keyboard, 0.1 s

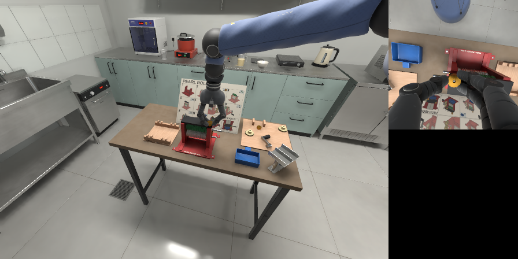R 80 457 623, 0 100 0, -98 0 22, 16, tips 0 -21 176, 15 17 177, -15 19 177. Base. Head 2 39. Camera 650, 0 63 77, 100 0 0

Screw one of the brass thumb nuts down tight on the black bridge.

> d1 e10 x15
